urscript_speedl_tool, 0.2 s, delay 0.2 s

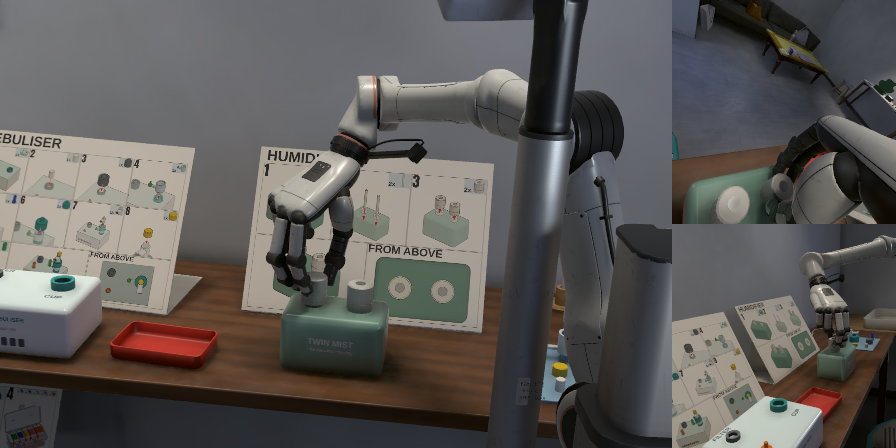R -9 549 1414, 2 100 0, -78 1 -62, 29, tips 20 38 176, 33 88 178, 8 89 177, -14 61 80, -31 59 72. Camera 688, 1 31 95, 100 -5 0

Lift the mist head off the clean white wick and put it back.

speedl(in_tool([-0.003, 0.003, -0.004, 0.02, 0.00, 1.50]), a=5)
rq_move(227)
set_thumb([0.000, 0.000, 0.000])
set_index([0.000, 0.000, 0.000])
set_middle([0.002, 0.002, 0.008])
set_ring([0.000, 0.000, 0.000])
set_little([0.000, 0.000, 0.000])
